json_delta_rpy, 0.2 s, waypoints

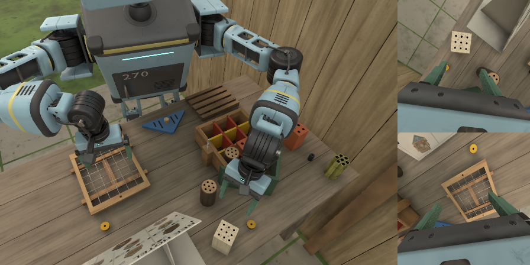R 437 -182 1000, 0 0 -100, 0 -100 0, 110. L 651 142 959, 18 -24 -95, -79 -61 0, 78. Base. Camera 916 -66 1651, -60 20 -77, 29 96 2

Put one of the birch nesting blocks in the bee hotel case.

{"right": {"position": {"x": -0.2, "y": -0.2, "z": 0.0}}, "left": {"position": {"x": 37.1, "y": -32.0, "z": -5.2}, "rotation": {"roll": -2.6, "pitch": -2.1, "yaw": 4.0}}, "base": {"forward": 0.1, "left": 0.0, "turn_left": 0.0}}
